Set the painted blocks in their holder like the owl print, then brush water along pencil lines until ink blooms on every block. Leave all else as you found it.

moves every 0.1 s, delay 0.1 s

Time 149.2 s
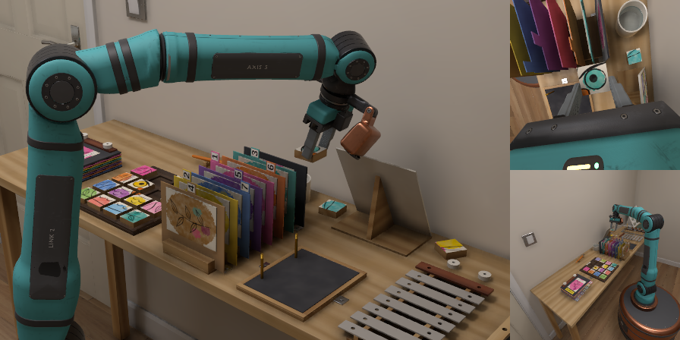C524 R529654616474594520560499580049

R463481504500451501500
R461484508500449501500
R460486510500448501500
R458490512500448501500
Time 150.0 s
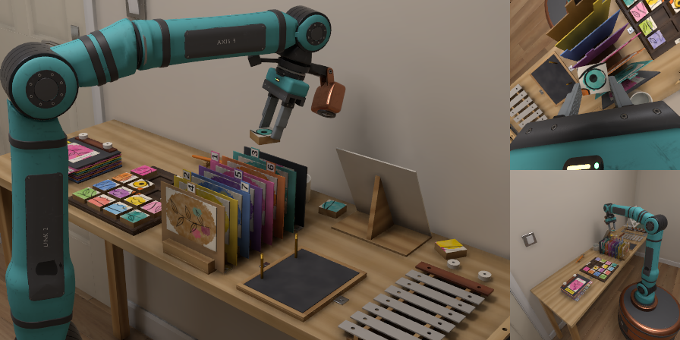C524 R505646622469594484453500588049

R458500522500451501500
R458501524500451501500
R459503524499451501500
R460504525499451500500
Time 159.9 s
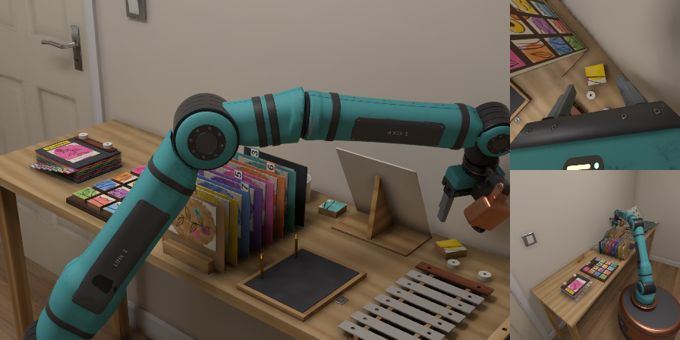C524 R607688599490595530595501530074

R498534499
R498517499
hold
R499500500
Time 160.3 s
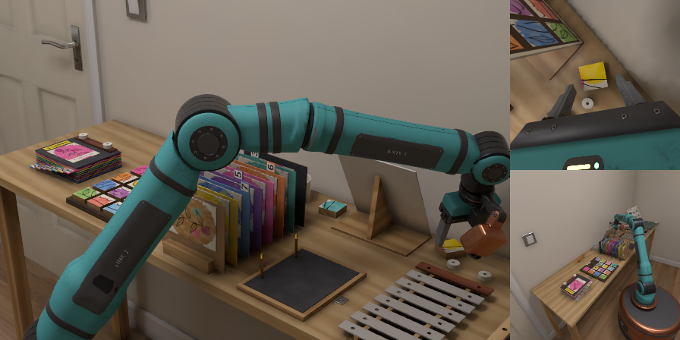C524 R607700599490595530595500530074

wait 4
R498498500
hold
hold
R497505501500502500500
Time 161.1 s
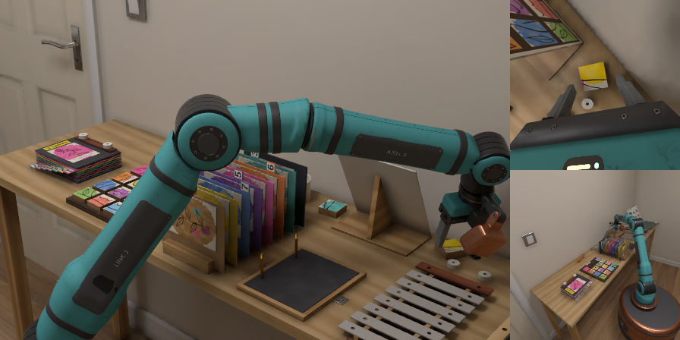C524 R607700599490595530595500530074

R497511501500503500500
R497514501
R498512500
hold
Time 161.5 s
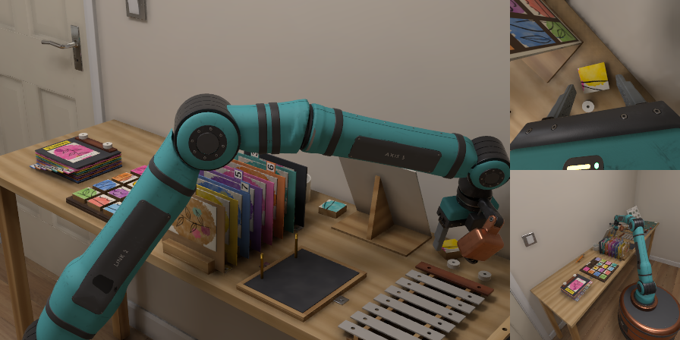C524 R606703600491595530596500528074

R499503499500500499460
R499500500500500499460
R499499500500500500460
R499499500500500500460
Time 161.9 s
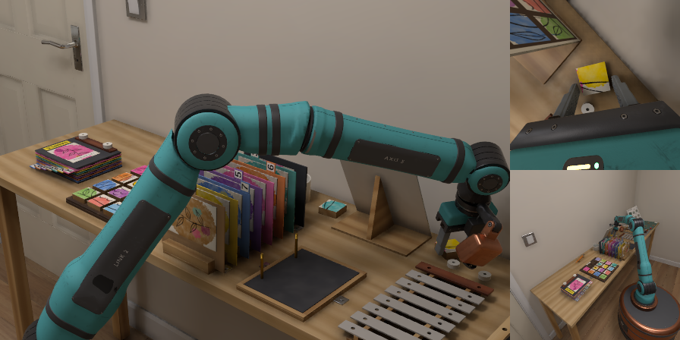C524 R606705599491595530596500527049

R499499500500500500490
R499499500500500500490
R499499500500500500490
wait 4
R499483499
R498465500
R496442501500498499500
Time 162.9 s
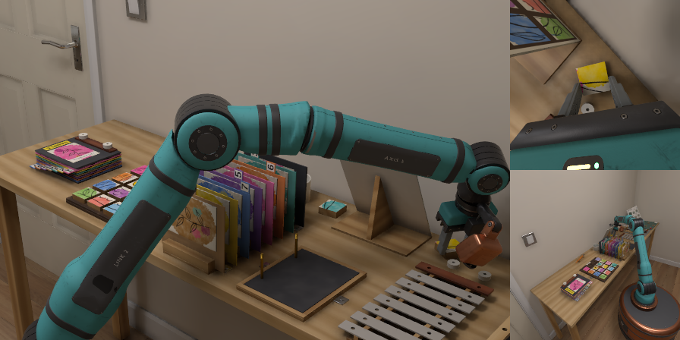C524 R606705600491595530596500527049

R492428504500495499500
R489428507501491499500
R486436510501488499500
R484447511501486498500
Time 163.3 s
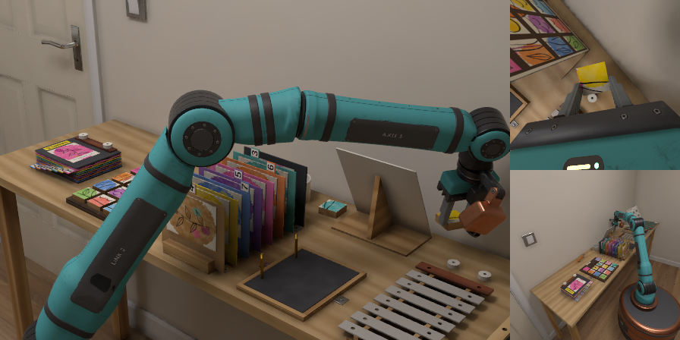C524 R604685601491595529595499532049

R482453513501484498500
R478455514501481497500
R474456517501478497500
R467455520501473497500
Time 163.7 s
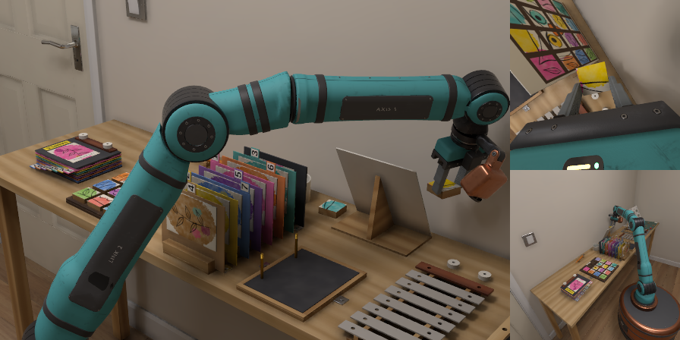C524 R599669605488595528588497547049

R461454523502468497500
R455456525502464498500
R451458526503462498500
R448463526502461498500
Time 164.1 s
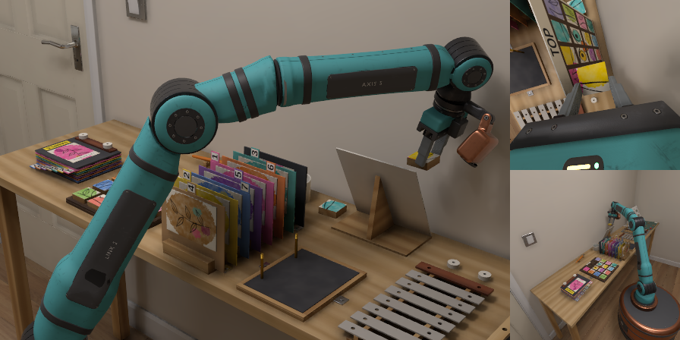C524 R588655612482595525567493574049

R446468524502460498500
R443472523502460499500
R441477522502459500500
R440481520502459500500
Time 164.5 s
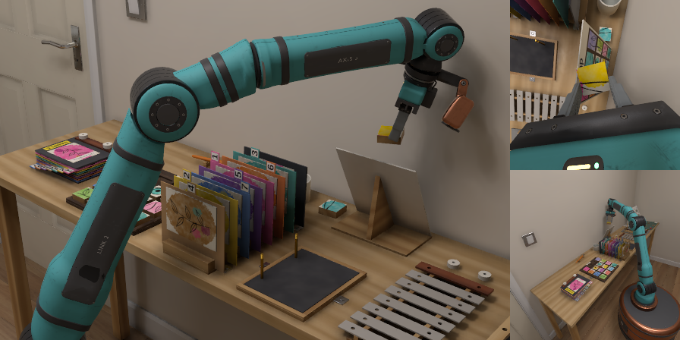C524 R571644620475595517529490595049

R439485519501459500500
R438488518501459500500
R438491518500458499500
R438495518500458499500
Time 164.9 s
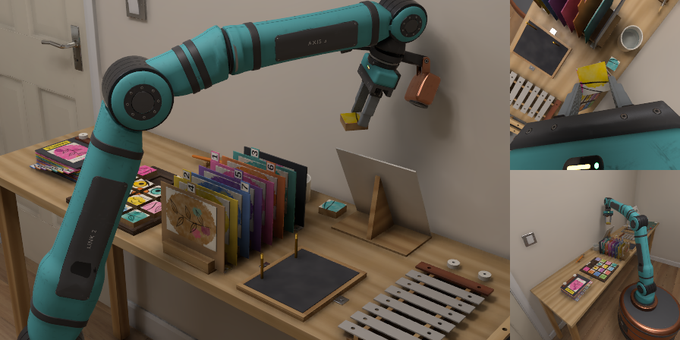C524 R552639627470595505483489598049

R439498518500458499500
R439501518500458500500
R440503518500458500500
R441504519499458500500
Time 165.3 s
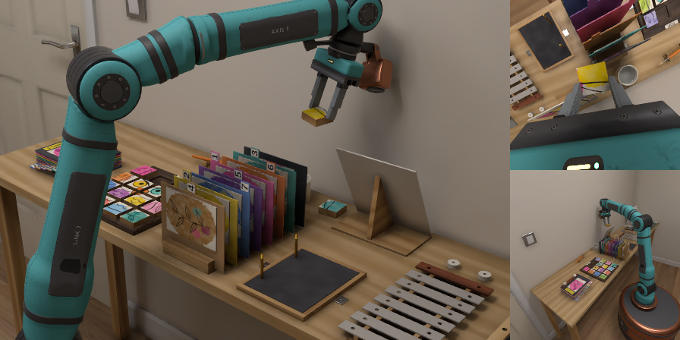C524 R533639633472595491440490579049

R443506520499457499500
R445508521499457499500
R447509522499456499500
R448510524499456500500
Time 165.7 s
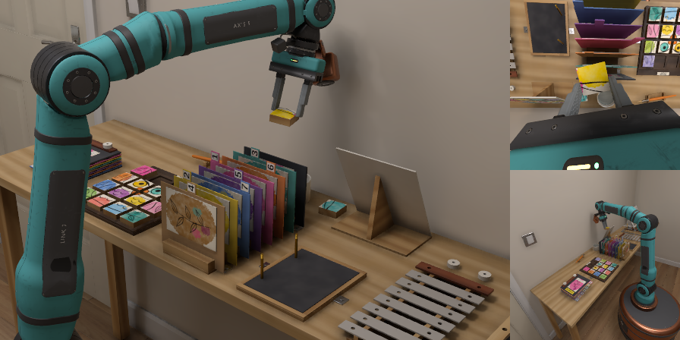C524 R514641639480595477410491542049

R450512526499456499500
R451514527500456499500
R453515528500455499500
R454517528500455499500
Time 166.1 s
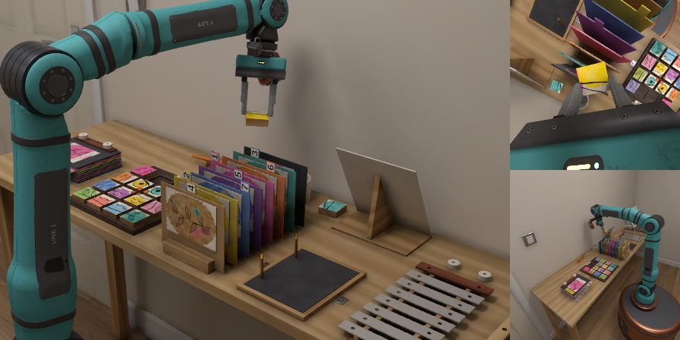C524 R498645648495595469401492493049

R456518529500455499500
R456520529500455499500
R457521530501454499500
R457523530501454499500
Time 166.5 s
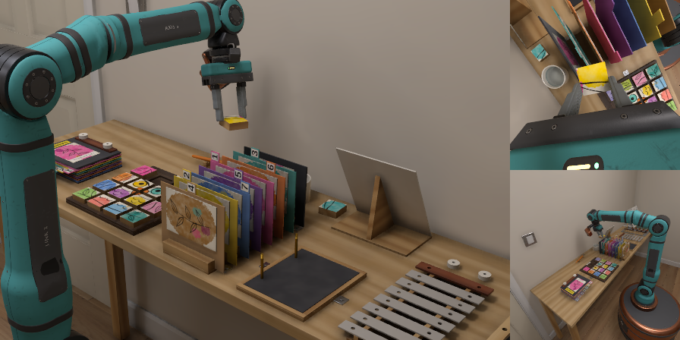C524 R484651657512595470417493445049

R458525530501454499500
R458526529502454499500
R458528528502454499500
R458529527503454500500
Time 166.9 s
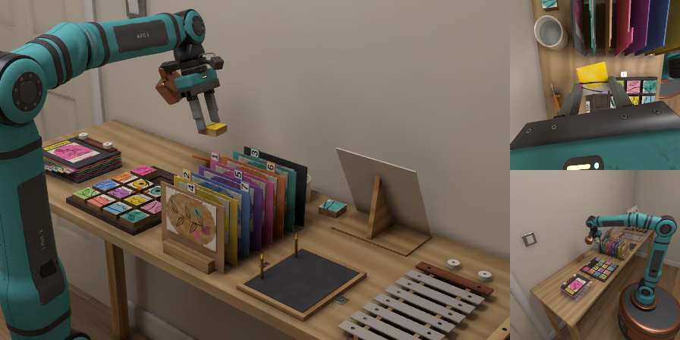C524 R470660667526595480455494411049

R457531527503455500500
R457533527503455501500
R457535526502455501500
R458538525502455501500
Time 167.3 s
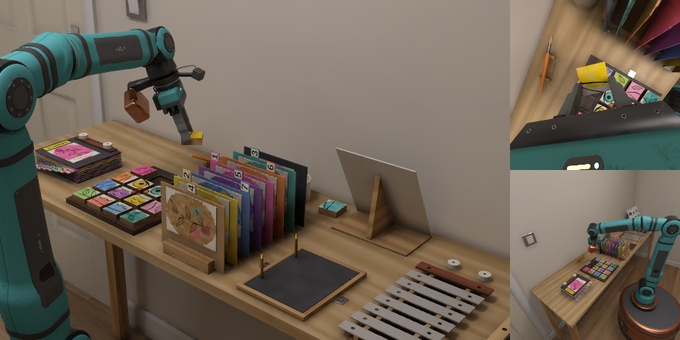C524 R457670676532595498505496400049

R458541523502456502500
R460547521502459502500
R462551519502462502500
R471551514502471502500
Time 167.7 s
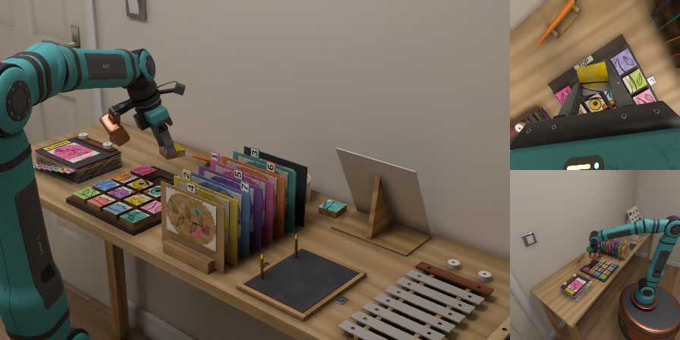C524 R443683684528595515552498415049

R480545509501480502500
R490530504
R495515501
hold
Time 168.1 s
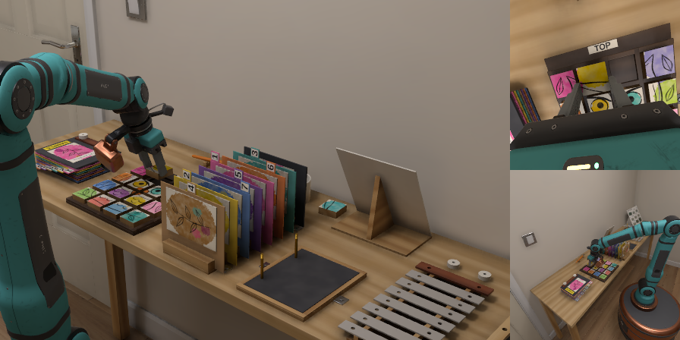C524 R435698688521595522573500432049

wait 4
R501499499
hold
hold
hold
R501502499
R501505499501499500500
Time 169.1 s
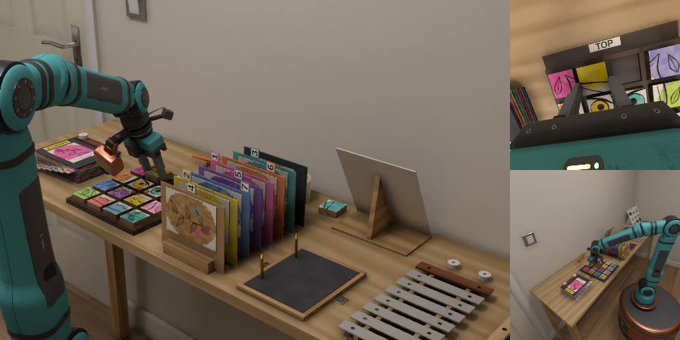C524 R435700688521595523574500433049

R501508499
R500509499
R500507499
R500505499500500500510
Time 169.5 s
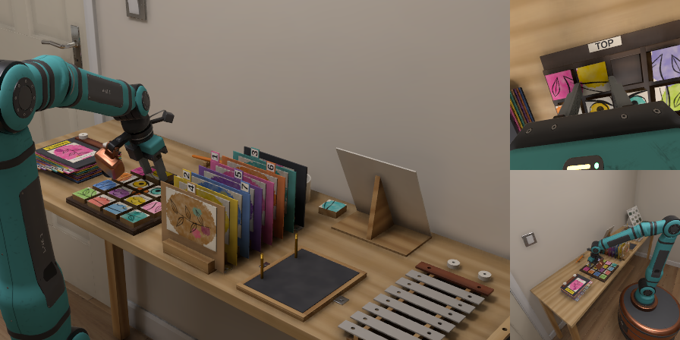C524 R435702688520595523575500433049

R500501499500500500505
hold
hold
hold
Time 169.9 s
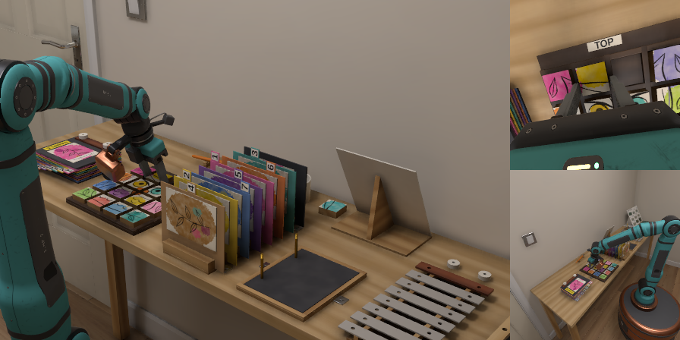C524 R435703688520595523575500433054

R500499499
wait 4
R500492499
R501484499500501500500
R509476498499503500500
R520473497499506500500
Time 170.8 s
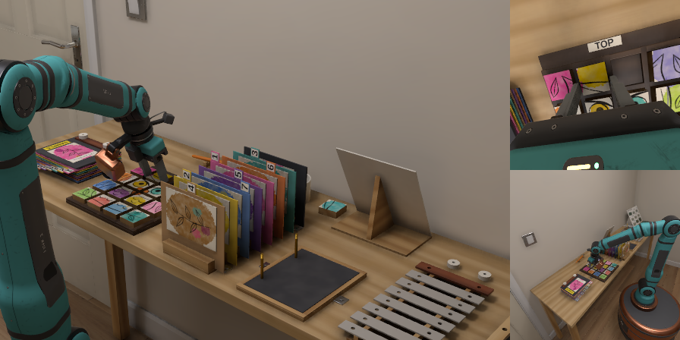C524 R435702688520595523574500433054

R540473497497512501500
R557475495496517502523
R570477495495521503500
R576480494495523503500
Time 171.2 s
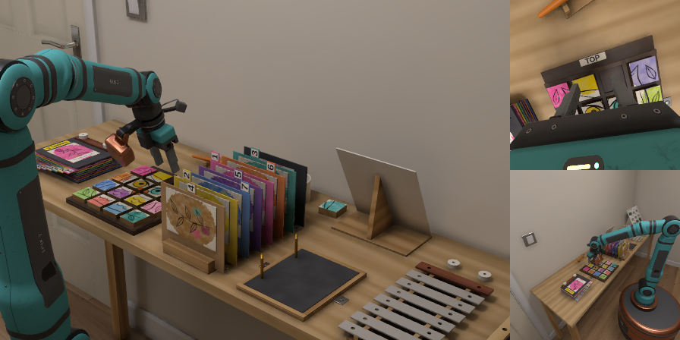C524 R446693687522596519567499426068

R578481493495524504500
R579482493495524504500
R579483490495524504500
R578484487496524504500
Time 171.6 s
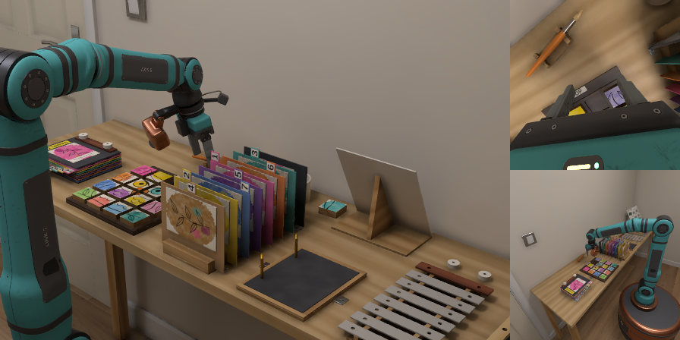C524 R470687686520598508546498411077

R576486481498525505500
R574489475499525505500
R572494467501525505500
R569499461502525504500
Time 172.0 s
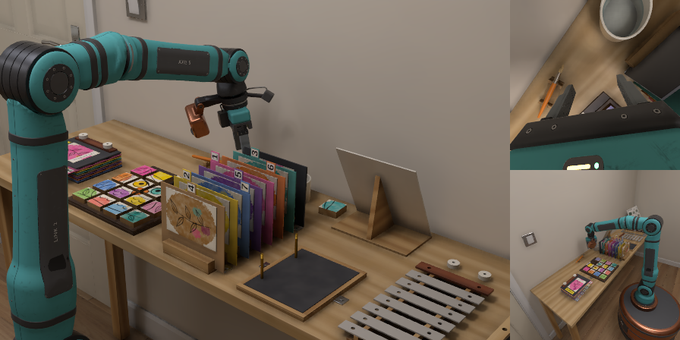C524 R495683681515599500520497402077

R566504457503526504500
R564508455503526503500
R563514456502526503500
R562519458502526503500
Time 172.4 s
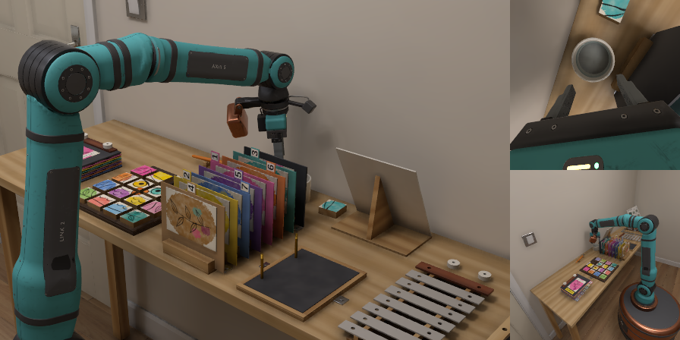C524 R517684668509600499492500400077

R561526461501526504500
R558531465501524504500
R547533473500520503500
R533532481500514502500
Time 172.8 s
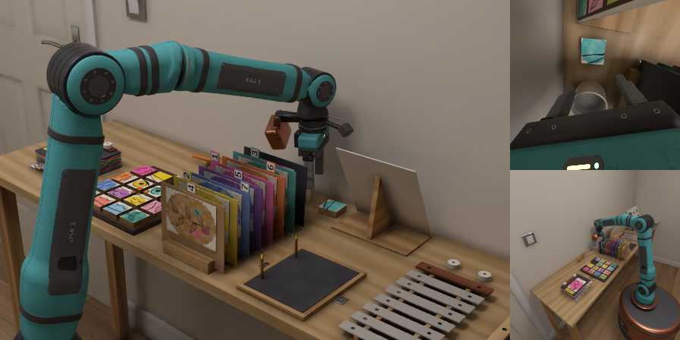C524 R538691655504600499463501407077

R517522490
R507511495
R501503498500501499500
hold
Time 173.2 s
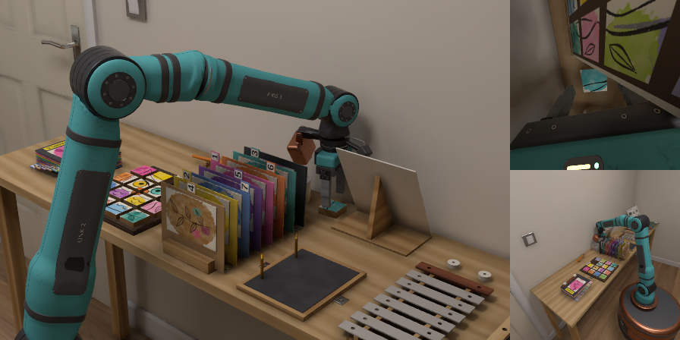C524 R546700650502600499452500412077

hold
hold
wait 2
R498498501
hold
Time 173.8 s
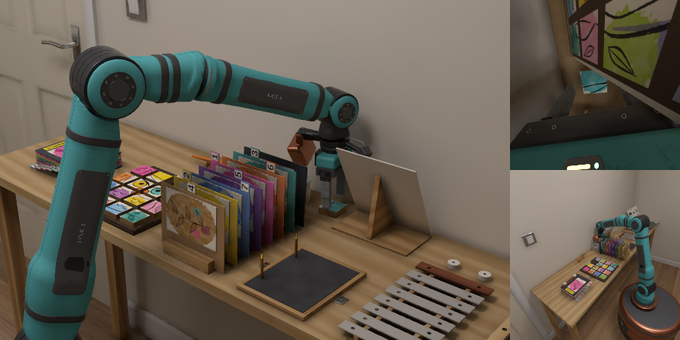C524 R546700650503600499452500412077

hold
hold
hold
R498506501
R498513502
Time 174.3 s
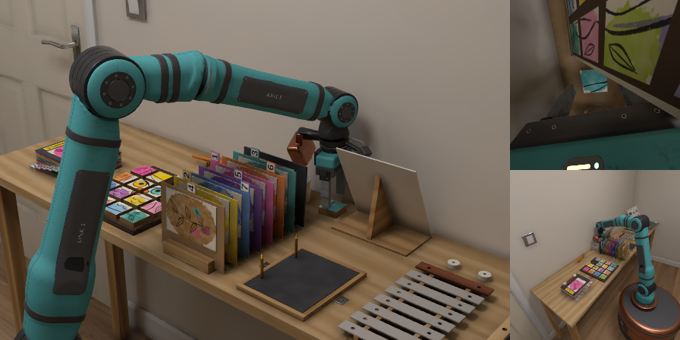C524 R546700650503600499452500412077

R498516502
R498513501
R498507500
R498503500500501500460
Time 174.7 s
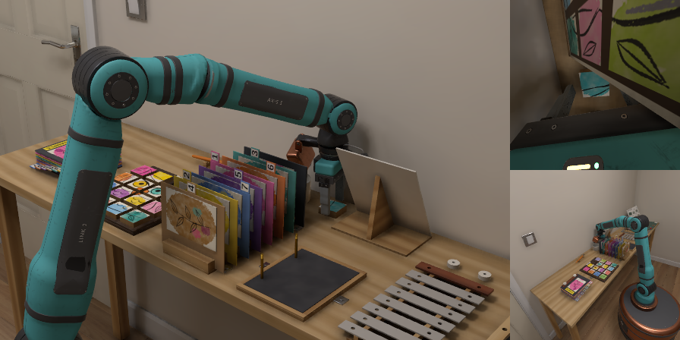C524 R546705651503600499452500412077

R499501500500501500460
R499500500500500500460
R499499500500500500460
R499499500500500500490
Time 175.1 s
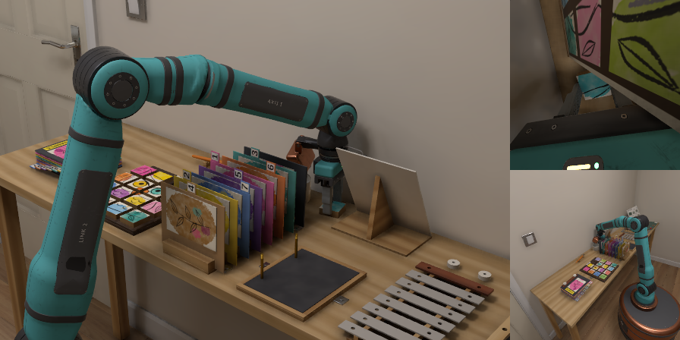C524 R546706651503600499452500413049

R499499500500500500490
R499499500500500500490
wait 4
R499484500
R498470500
R495458501500498500500
R490456503501496500500
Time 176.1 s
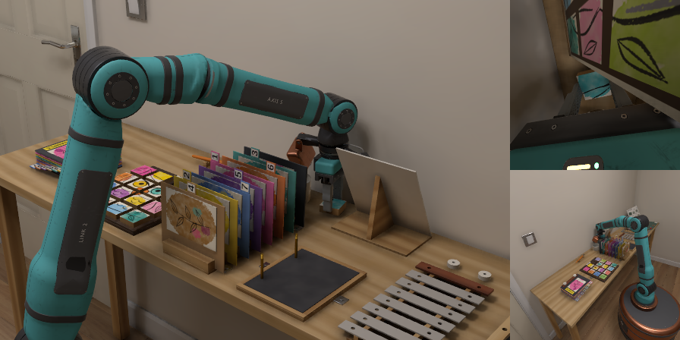C524 R546703651502600498451500413049

R483463506501493500500
R478470508501491500500
R475478509501490500500
R474484510501490500500
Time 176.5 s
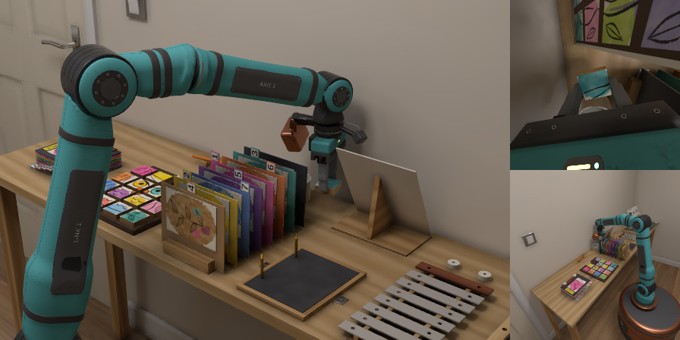C524 R542690653502600499457501410049

R474488511501490500500
R473489512501490500500
R468488515501488500500
R461488520501484500500
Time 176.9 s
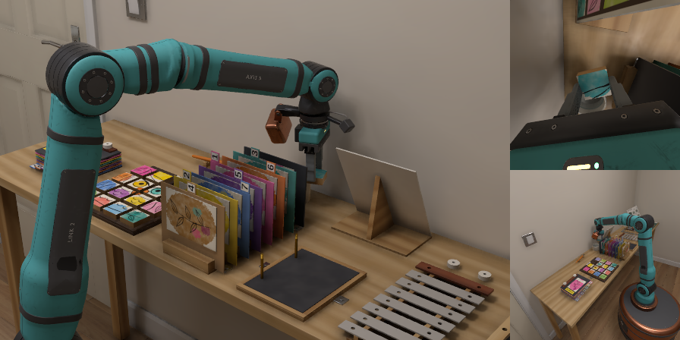C524 R534686656503600501468501405049

R450488527500480500500
R442489532500476501500
R436491536499474501500
R434494535499473501500
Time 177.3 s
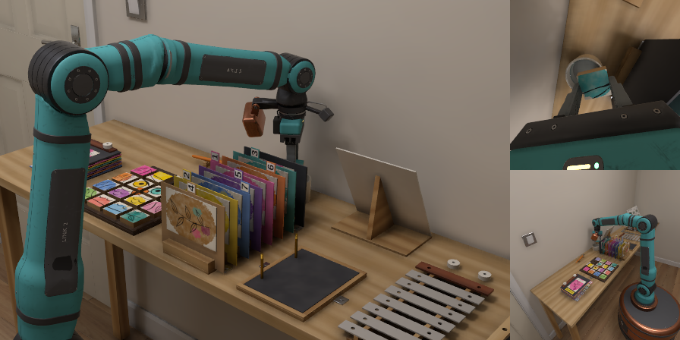C524 R520683664502600501488502401049

R435499531499474501500
R437502526499475501500
R439507519499477500500
R441509514500478500500
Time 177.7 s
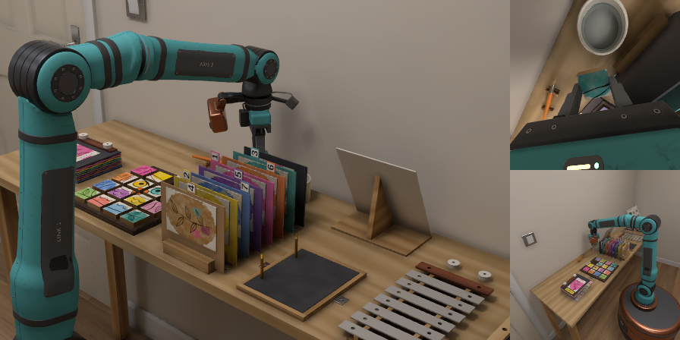C524 R499682675502600500517500401049

R440512509500478500500
R438514506501477500500
R434516503501475500500
R431519502501474500500
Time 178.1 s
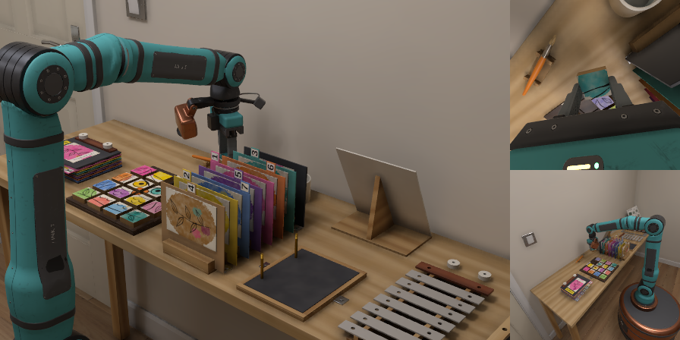C524 R480686679502600500541499409049

R431522500501474500500
R434525500500476500500
R448527499500481500500
R463526499500486501500
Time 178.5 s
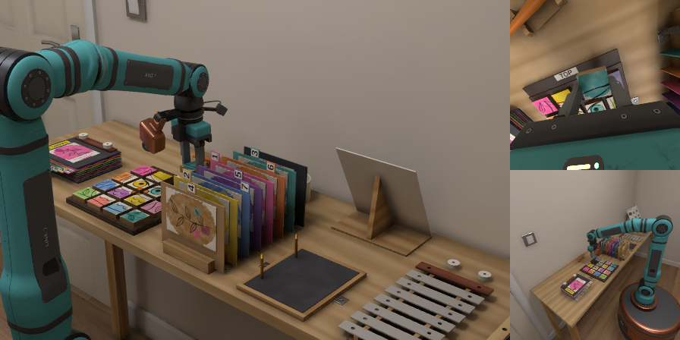C524 R458693680503600502566500424049

R480519499
hold
hold
hold
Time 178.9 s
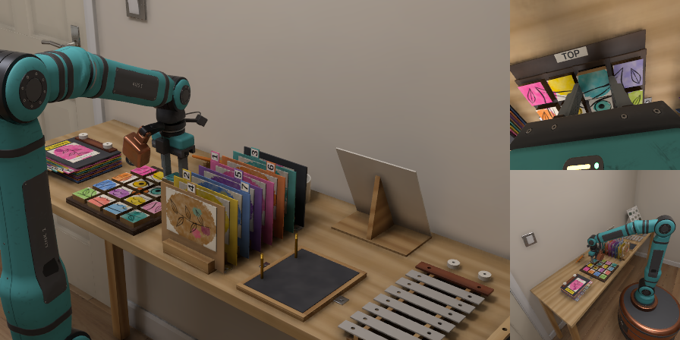C524 R448700680502600502574500433049

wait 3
R500499499
hold
hold
R500502498
R500505498501501499500
R500508498
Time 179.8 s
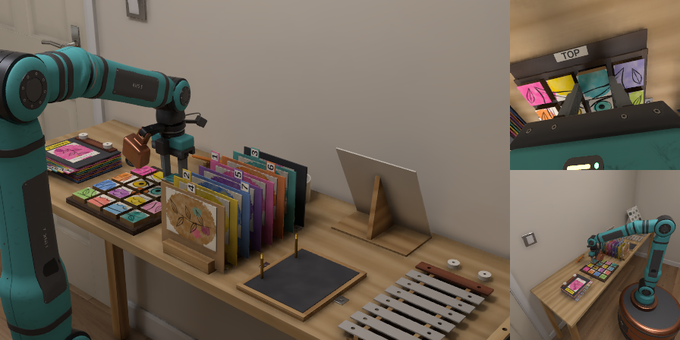C524 R448701680501600502574500433049

R500509498
R500507499500500500500
R500504499500500500510
R500501499500500500505
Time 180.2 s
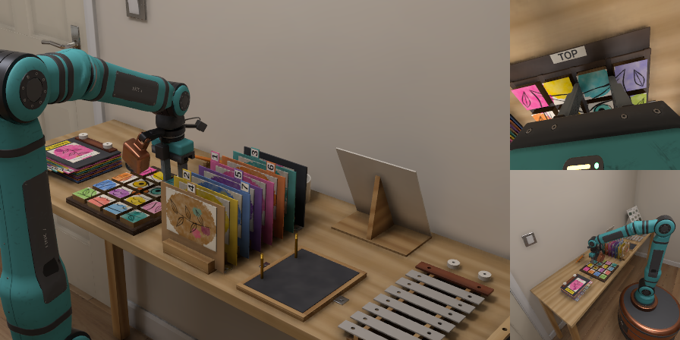C524 R448704679502600502574500432049

hold
R500499499
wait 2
R500492499
R501484500
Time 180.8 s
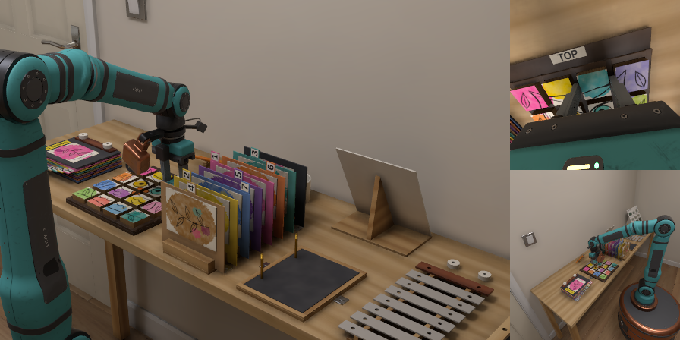C524 R448704679502600502574500432053

R503478504501504500500
R506478510503510499500
R512485522506521498500
R519493532509531497480
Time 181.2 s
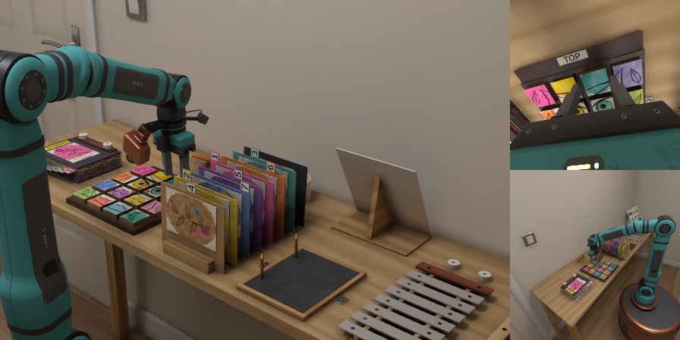C524 R450698681503600504569501428054

R523498540512539495500
R526499542513543493500
R527498542513545491500
R527498541512546489500
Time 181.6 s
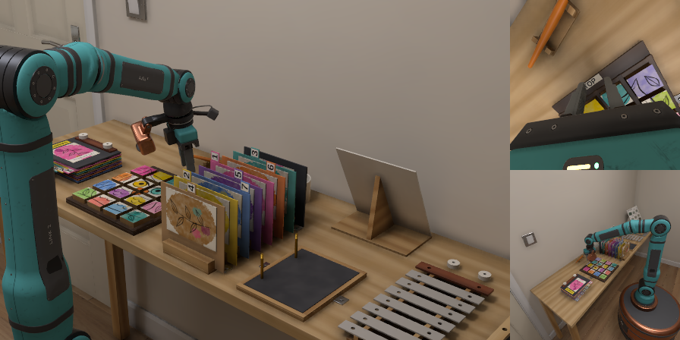C524 R457697694512598513534508406034

R528497541510547487500
R528497540508546486500
R528496540506544486500
R527496538505541486500
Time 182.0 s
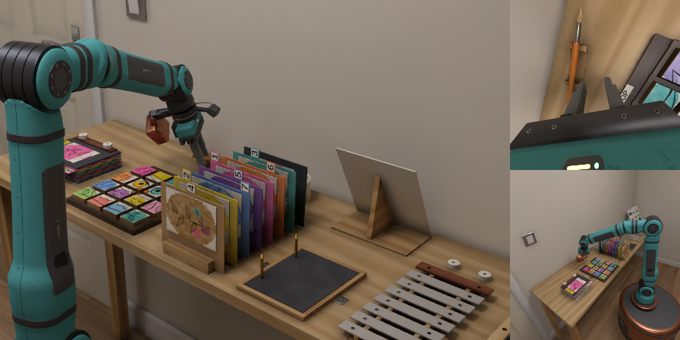C524 R466697707532594511484516403034

R522500531503533488500
R516504522502524491500
R509505512501514495500
R505502505
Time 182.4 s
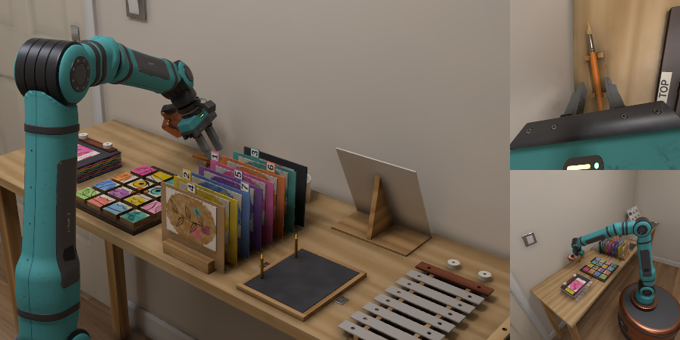C524 R473697717545589499453523415034

hold
hold
hold
R500507498
R499515497
